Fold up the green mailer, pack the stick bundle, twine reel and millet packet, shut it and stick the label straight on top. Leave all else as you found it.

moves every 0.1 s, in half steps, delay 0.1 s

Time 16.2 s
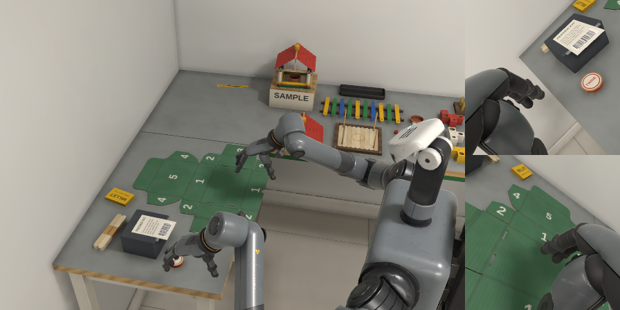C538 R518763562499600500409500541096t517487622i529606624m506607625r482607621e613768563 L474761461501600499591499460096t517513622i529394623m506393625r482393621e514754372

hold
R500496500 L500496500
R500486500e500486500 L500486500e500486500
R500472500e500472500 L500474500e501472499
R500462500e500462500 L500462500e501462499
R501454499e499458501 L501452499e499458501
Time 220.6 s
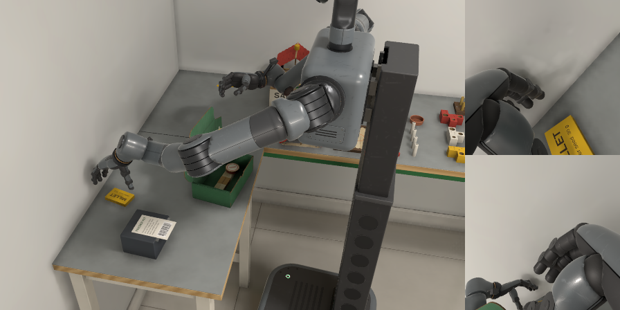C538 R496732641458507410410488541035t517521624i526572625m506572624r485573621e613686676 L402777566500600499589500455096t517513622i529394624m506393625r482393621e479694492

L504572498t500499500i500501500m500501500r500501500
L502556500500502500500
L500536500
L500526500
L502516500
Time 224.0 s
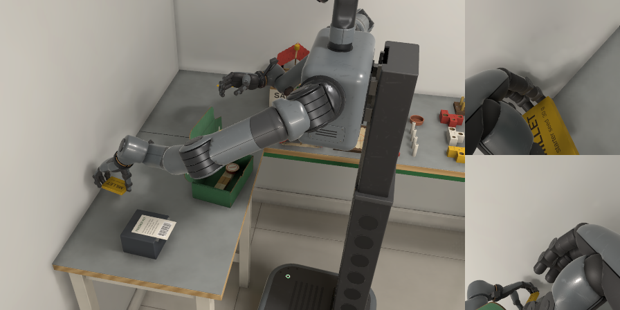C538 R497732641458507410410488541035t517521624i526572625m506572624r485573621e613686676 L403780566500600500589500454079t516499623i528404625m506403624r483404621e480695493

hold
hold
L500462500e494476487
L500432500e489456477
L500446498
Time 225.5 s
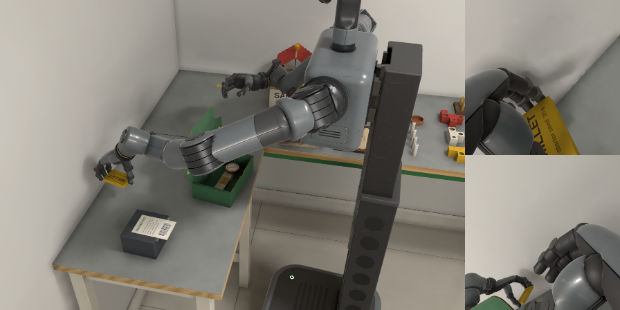C538 R501733640458507410410489541035t517521624i526572625m506572624r485573621e619686674 L407772564501600500589499454079t517499624i528404625m506403624r483404621e485689488

B449500500
B456500500
B469500500
B486500500
hold
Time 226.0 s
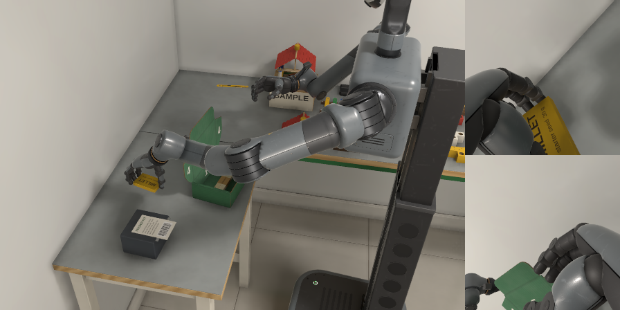C538 R527732632457507410410487542035t517521624i526572625m506572624r485573621e642686667 L433769556500600500589501454079t517499624i528404625m506403624r483404621e508689480

hold
hold
hold
hold
L502464500
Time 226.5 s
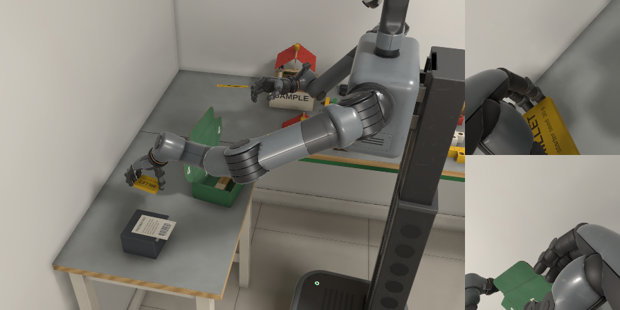C538 R526732632458507410410488541035t517521624i526572625m506572624r485573621e643686666 L432771557500600500589500454079t517499624i528404625m506403624r483404621e508689480

L503440496500502500500
L521458473500516500500
L542496448500530500500
L554510433500536500500
L558510432500538500500
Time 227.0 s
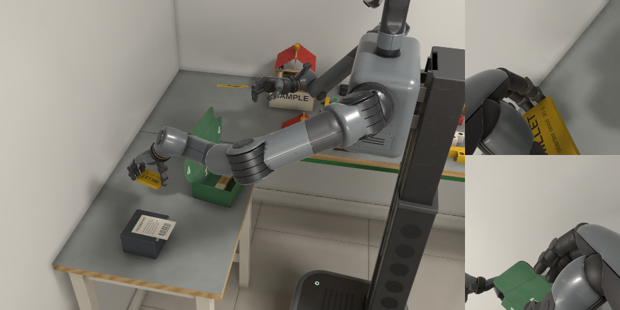C538 R526732632457507410410488542035t517521624i526572625m506572624r485573621e643686666 L437763551500600500583500444079t517499624i528404625m506403624r483404621e510683471

L559508436500540500500e523456443
L561508442500540498500
L566506449500538498500
L573504457500538500500
L581504468500538500500
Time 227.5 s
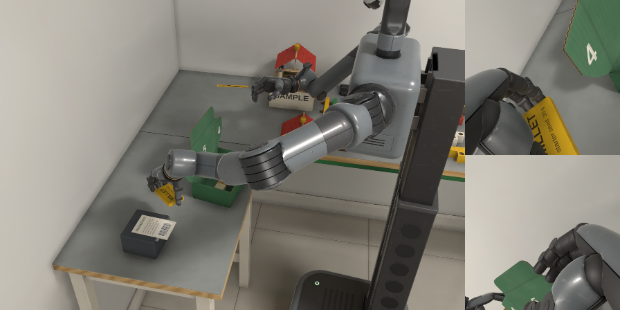C538 R526732632458507410410488541035t517521624i526572625m506572624r485573621e643686667 L453765535500600500558501419079t517499624i528404625m506403624r483404621e517672455

L583504486498538498500t500484500i500509501
L582504510498538498500
L577502533500538500500e498486502
L569504550500538500500e484494520
L558502563498538498500e475504529
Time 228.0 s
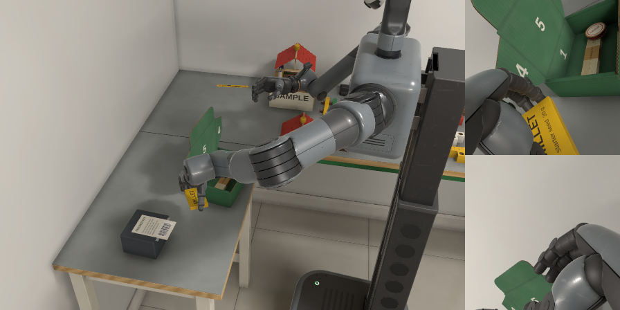C538 R526732632457507410410488542035t517521624i526572625m506572624r485573621e643686666 L474765534499600500526501404079t516499623i528404625m506403624r483404621e521666450

L549502572498540498500e471514540
L538502576500538500500
L532504579500538500500
L528502581500536500500
L525508586500532500500
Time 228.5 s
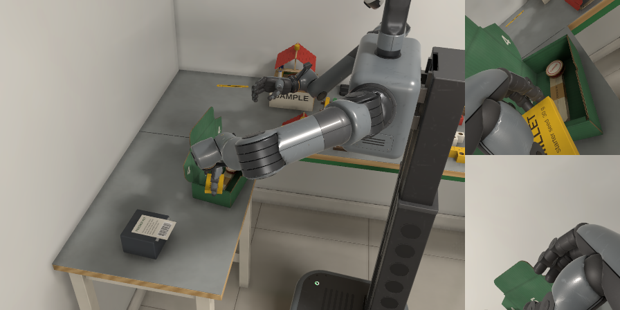C538 R526732632457507410410488542035t517521624i526572625m506572624r485573621e643686666 L487766553499600500490500400079t516499623i528404624m506403624r483404621e513669461

L519514588500526500500e469530576
L513530587500514500500e474534582
L506548578500504500500e483538575
L503562544e494544551
L500564514e502544530
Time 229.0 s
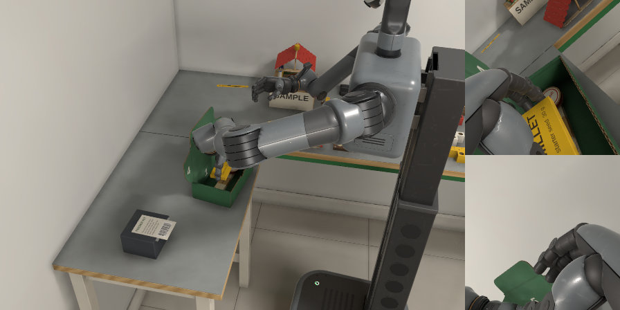C538 R526732632457507410410488542035t517521624i526572625m506572624r485573621e643686666 L491773576500600500471500404079t516499623i528404624m506403624r483404621e506679481

L498552498e504532516
L500536496
L500528498
L500524500t501488501i500506501m500503501r500502500
L500514500t500496500i500502500m500501500r500501500
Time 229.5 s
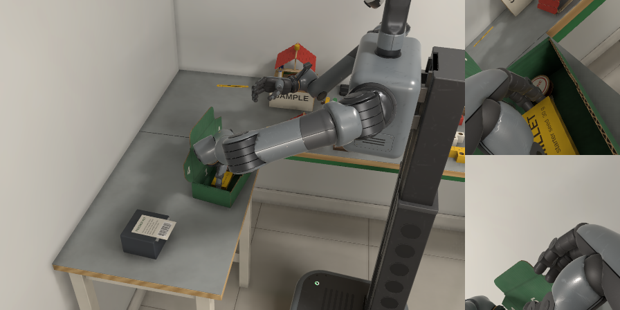C538 R526732632457507410410488542035t517521624i526572625m506572624r485573621e643686666 L491786578500600500471500404079t516499623i528404625m506403624r483404621e507688486

Lt500501500i500499500m500499500r500499500
Lt500501500i500499500
Lt500501500i500498500m500498500r500498500
Lt500501500i500498500m500497500r500497500
L500500500t500506500i500495500m500495500r499494500
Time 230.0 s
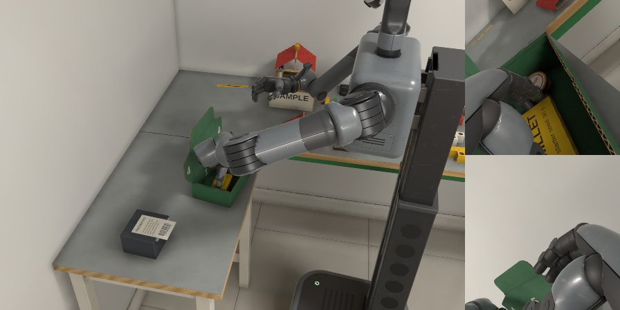C538 R526732632457507410410488542035t517521624i526572625m506572624r485573621e643686666 L491787578500600500472500404084t516502623i528402624m506401624r483402621e507689487

Lt501509500i501494500m500493500r499493500
Li500498500m500497500r500497500
hold
Lt500499500m500502500
Lm500501500
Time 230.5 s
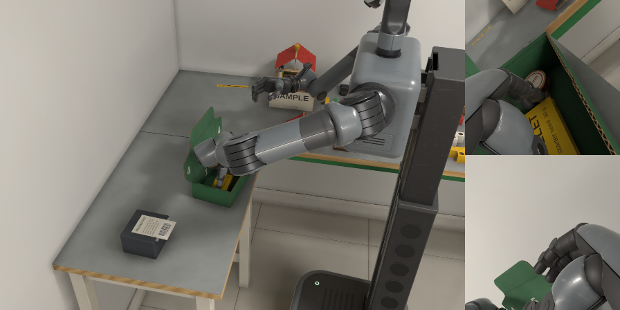C538 R526732632457507410410488542035t517521624i526572625m506572624r485573621e643686666 L491787578500600500472500404096t517511622i529399625m506395624r482396621e507689487

hold
hold
L500470500
L502440498
L504426498e493448477
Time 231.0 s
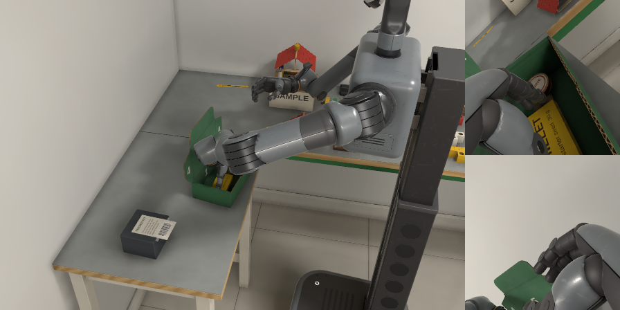C538 R526732632457507410410488542035t517521624i526572625m506572624r485573621e643686666 L491781578500600500472500404095t517510623i528400625m506396624r482396621e506685484

L506432497502498498500t500497501i500500499m500503500r500503500e495450478
L504452500503486494500t500492501i499506499m500509500r501509500e500468480
L502474498505474489500t500488501i499509499m500513500r501512500e502482482
L505488495506468487500t500491500m500513500r501512500
L507490495506466487500i499507499m500512500r501512500
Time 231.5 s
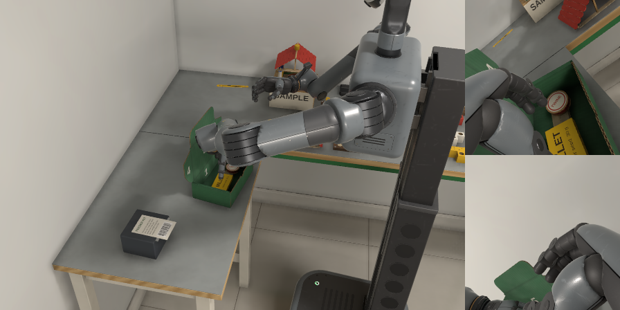C538 R527732632457507410410488542035t517521624i526572625m506572624r485573621e643686666 L492770577504600503485504401075t517499625i528408625m506407624r483407621e506677480

L511490495506466487500t500495498i499511500m500512500r501512500
L513492494506466487500t500490499i499512500m500512500r501512500
L515496494506466487500t500488500i499512500m500512500r501512500
L517498494508466487500t500488500i499511500m500505500r500505500
L515500492508464487500t500489500i500505500m500505500r500505500
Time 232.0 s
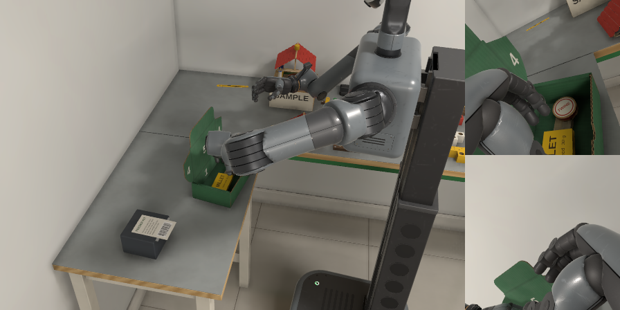C538 R527732632458507410410488542035t517521624i526572625m506572624r485573621e643686666 L496768576514598511517509402045t517487623i526424625m506426624r485426621e508677472

L513500492506464487500t500501500i500501500m500501500r500503500
L513500494506466487500t500494499i500505499m500505499
L515502494506466487500t500499500i500502500m500502500
L515504494506466487500t500496500
L515504494507466489500t500493499i500503499m500501500
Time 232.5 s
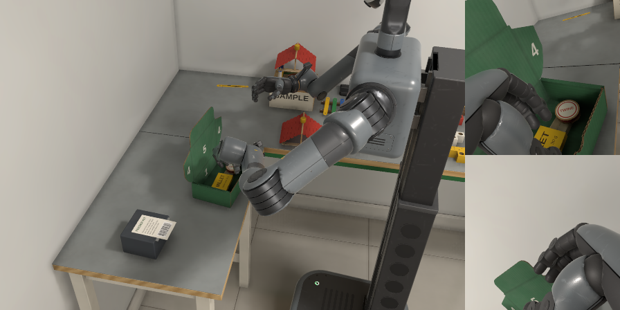C538 R526732632458507410410488542035t517521624i526572625m506572624r485573621e643686666 L500768575520595523549510413033t517479623i526430624m506430624r485429621e519695460

L515504494507466489500t501481496i499510498m500505499
L516504496506466487500t500499500i500501500m500501500
L516506498506466487500t500506501i500495501m500498500
L516508498507466489500t500509502m500497501e550550494
L514510498507466489500t500504501
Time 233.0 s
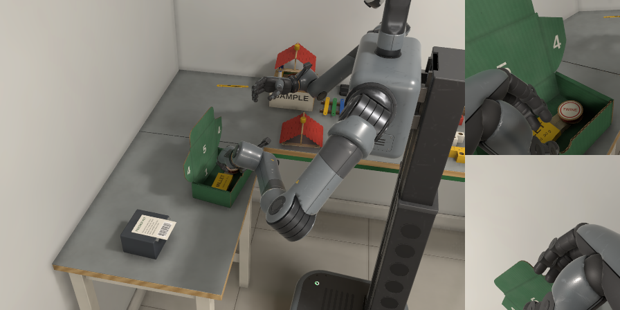C538 R526732632458507410410488542035t517521624i526572625m506572624r485573621e643686666 L504769574521591535575508434027t517474623i525431624m506431624r485429621e533710455

L512512501506466487500
L510514503506466487500
L509518505507468489500
L508528513503480494500
L509538521
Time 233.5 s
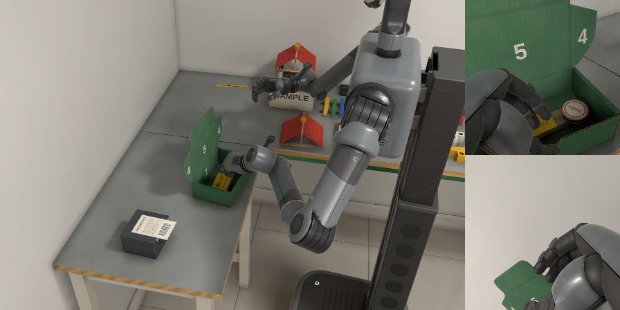C538 R527732632458507410410488542035t517521624i526572625m506572624r485573621e643686666 L507773575518587547592502460031t517477623i526430624m506430625r485429621e546723456

L509544525
L509542523
L506526513
L502508504
hold
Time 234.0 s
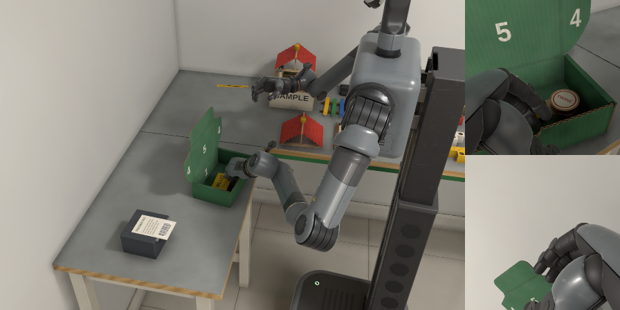C538 R527732632457507410410488542035t517521624i526572625m506572624r485573621e643686666 L509782580518587547592502461031t517477623i526430624m506430625r485429621e551730463

Lt500497500i500502500m500503500r500503500
L500500500t500495500i500504500m500505500r500505500
Lt500495500i500504500m500505500r500505500
Lt500496500i500504500m500505500r500505500
Lt500497500i500504500m500505500r500505500
Lt500497500i500504500m500505500r500505500
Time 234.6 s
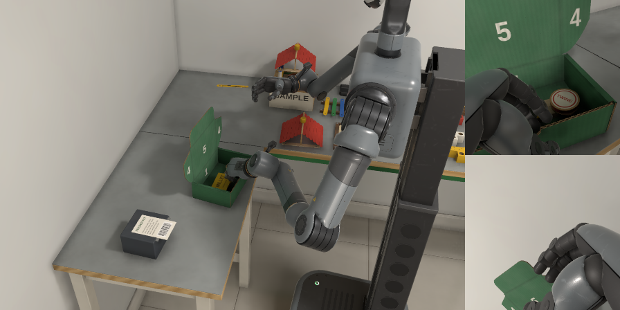C538 R526732632457507410410488542035t517521624i526572625m506572624r485573621e643686666 L509782580518587547592502461020t517471623i525434624m506436625r486435621e551730463

Lt500496500i500504500m500506500r500505500
Lt500496500i500504500m500506500r500505500
Lt500496500i500504500m500506500r500505500
Lt500496500i500505500m500506500r500505500
Lt500496500i500505500r500505500
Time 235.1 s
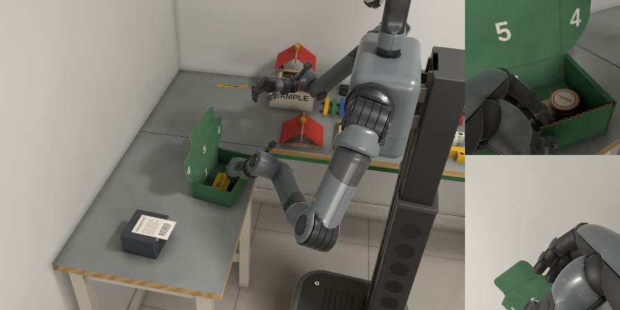C538 R526732632457507410410488542035t517521624i526572625m506572624r485573621e643686666 L509782580518587547592502461008t517466623i525440625m506445625r487443621e551730463

Lt500496500i500505500m500501499r500504500
Lt500501500i500505500
Lt500494498i500503499m500504498r500505500
Lt502482493i499508496m500508497r500503498
Lt504470487i499514493m500510496r500505498
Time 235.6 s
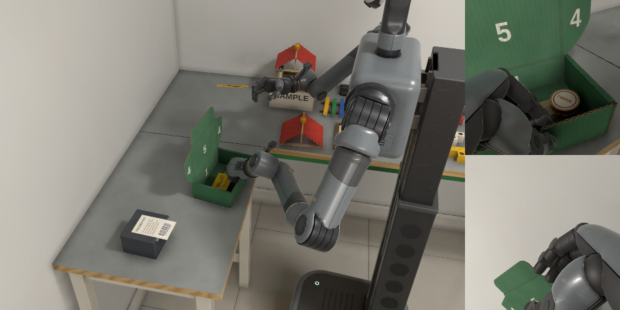C538 R526732632457507410410488542035t517521624i526572625m506572624r485573621e643686666 L509782580518587547592502461001t517464624i524447625m506447625r487448622e551730463

Lt504468484i499515492m500510495r500506497
Lm500511495r500505498
Lr500506497
L498500498t505470485i499515493
Lm500511494
hold
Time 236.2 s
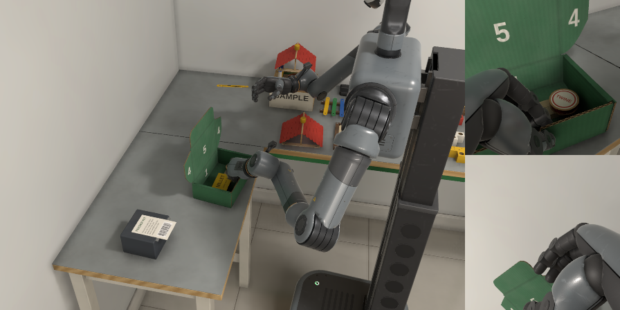C538 R527732632457507410410488542035t517521624i526572625m506572624r485573621e643686666 L509782580518587546592502461000t517461623i524448623m506448625r487449621e551730463

hold
R454498502502498502500t500502500i500498500r500497500 Lt504474488i499512494m500510495r500504498
R407498501503496506500t500507499i500496499m500498500 Lt503477490i499510495m500508496
R387498498503494506500t500502500i500498500m500499500 Lt503480492i499509496
R388500492502496504500t500507498i500496499m500498499 Lt503481493i499508497m500507497r500503499
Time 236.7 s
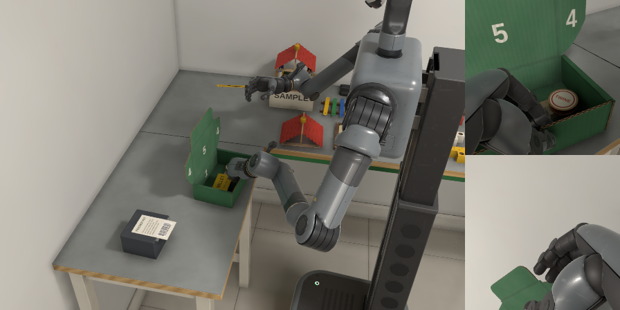C538 R517732632459507409409485540031t517523624i526570625m506571624r485571621e636692667 L509782580518587547592502461000t517461623i524447624m506448625r487449621e551730463

R394500477504496503500t500499500i500500501m500499500 Lt503483493
R403500462504496503500 Lt502483494i499507497
R412504442i500501500 Lt502484494
R427506428t500500501i500499499m500498500r500499500 Lm500506497
R451506431500502500500t500503500i500497499m500499500 Lt502484494i500506497
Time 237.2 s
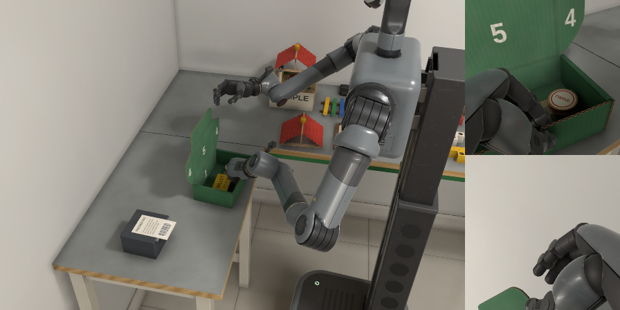C538 R490732623463508407408481535028t517525623i526569625m506570624r485570621e613706666 L509782580518587546592502461000t517462623i524447624m506448625r487449621e551730463

R473504443t500501500i500499500m500499500r500499500 Li500506498
R482506452
R483504458t500502500i500499500m500498500r500497500 Lt502485495
R489502473t500504500i500496500m500495500r500495500
Rt500504500r500495500
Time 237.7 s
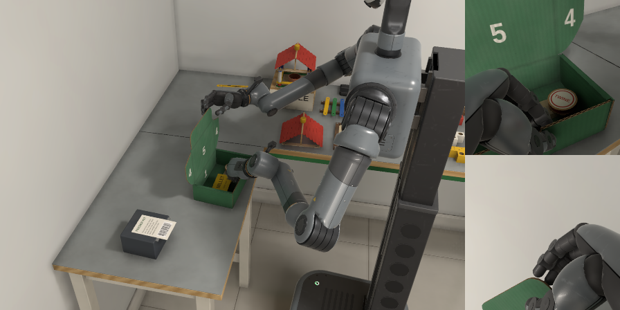C538 R481733608462508408409481536025t517526623i525567624m506568624r486568621e606715660 L509782580518587546592502461000t517462623i524447624m506448625r487449621e551730463

Rt500504500i500496500m500495500r500495500
Rt500504500i500496500m500495500r500495500
R500500500t500504500i500496500m500495500r500495500
Rt500504500i500495500m500495500r500495500
Rt500504500i500495500m500495500r500495500
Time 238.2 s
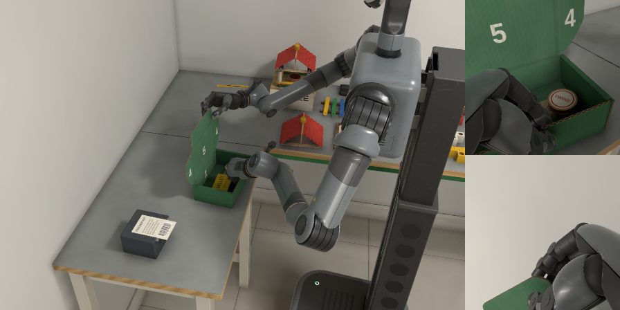C538 R481733607462508408409481536011t517533623i525561625m506560624r486560621e606716659 L509782580518587547592502461000t517462623i524447624m506448625r487449621e551730463

Rt500504500i500495500m500495500r500495500
Rt500504500i500495500m500495500r500495500
Rt500504500i499494500m500496500
Rt500502499i500498499m500500499r500495500
Rt501508497i500495498m500499499
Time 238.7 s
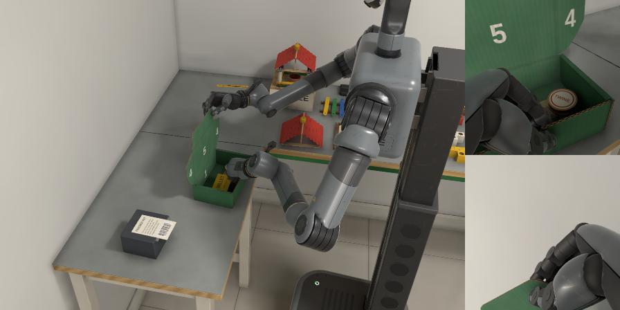C538 R481733607462508408409481536001t517537624i524556626m506553625r487553621e606716659 L509782580518587547592502461000t517462623i524447624m506448625r487449621e551730463

Rt501514494i499493496m500498498
R502500500502500504500t501515494i499491496m500496498
R510502497512502519500r500497499
R519502494525504535500
R523506491529504543500t501513496
